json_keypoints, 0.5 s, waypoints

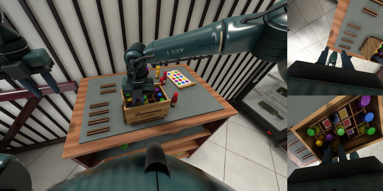R 411 55 116, 0 1 -100, 9 -100 -1, 18. L 336 335 233, 0 0 -100, 42 -91 0, 40. Base. Head 5 45. Camera 110 7 467, 70 6 -71, 9 -100 0
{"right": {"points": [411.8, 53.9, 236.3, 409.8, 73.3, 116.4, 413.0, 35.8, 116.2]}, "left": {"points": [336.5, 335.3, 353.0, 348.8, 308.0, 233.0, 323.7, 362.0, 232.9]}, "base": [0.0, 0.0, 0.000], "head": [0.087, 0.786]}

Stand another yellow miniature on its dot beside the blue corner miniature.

{"right": {"points": [410.9, 53.8, 228.2, 408.3, 80.8, 108.4, 412.8, 28.3, 108.1]}, "left": {"points": [336.4, 335.2, 353.1, 348.8, 307.9, 233.2, 323.6, 361.8, 233.1]}, "base": [-0.1, 0.1, 0.000], "head": [0.085, 0.786]}
